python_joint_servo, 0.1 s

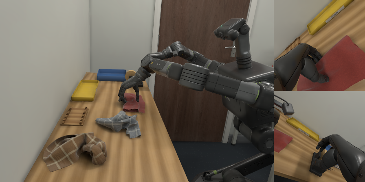R joints 132 84 -89 131 -122 69 -123, 527 -335 932, 42 -3 -91, 90 -7 42, 30, tips 15 24 124, 24 69 125, 6 70 125, -10 40 66, -21 39 59. L joints 122 -2 -99 69 71 -74 74, 647 -100 819, 0 0 -100, -100 2 0, 54, tips 16 3 124, 21 -67 126, 4 -65 126, -12 -60 122, -28 -91 109. Torso joints 99. Base. Camera 710 984 1231, -9 -94 -32, -100 8 6
right.servo_j([2.295, 1.459, -1.560, 2.295, -2.131, 1.199, -2.142])
right.gripper.move(0.030)
right.move_thumb(0.015, 0.024, 0.124)
right.move_index(0.024, 0.069, 0.125)
right.move_middle(0.006, 0.070, 0.125)
right.move_ring(-0.010, 0.040, 0.066)
right.move_little(-0.021, 0.039, 0.059)
left.servo_j([2.123, -0.028, -1.729, 1.204, 1.238, -1.288, 1.295])
left.gripper.move(0.054)
left.move_thumb(0.016, 0.003, 0.124)
left.move_index(0.021, -0.067, 0.126)
left.move_middle(0.004, -0.065, 0.126)
left.move_ring(-0.012, -0.060, 0.122)
left.move_little(-0.028, -0.091, 0.109)
torso.move(0.099)
base.move(0.000, 0.000, 0.000)

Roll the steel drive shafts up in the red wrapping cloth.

right.move_thumb(0.015, 0.023, 0.124)
right.move_index(0.024, 0.070, 0.125)
right.move_ring(-0.010, 0.040, 0.065)
left.servo_j([2.124, -0.027, -1.728, 1.206, 1.238, -1.289, 1.294])
left.gripper.move(0.038)
left.move_thumb(0.015, -0.007, 0.125)
left.move_index(0.021, -0.061, 0.125)
left.move_middle(0.004, -0.061, 0.125)
left.move_ring(-0.012, -0.059, 0.121)
left.move_little(-0.027, -0.091, 0.109)
